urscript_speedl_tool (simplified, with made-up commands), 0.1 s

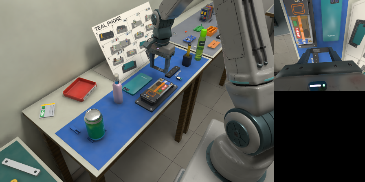R 99 549 775, 0 100 -1, -78 1 62, 64. Base. Camera 1359, 0 67 75, 100 0 0

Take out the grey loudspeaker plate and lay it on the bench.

speedl(in_tool([-0.053, 0.102, 0.076, 0.00, 0.00, 0.00]), a=5)
rq_move(130)
set_base([0.000, 0.000, 0.00])
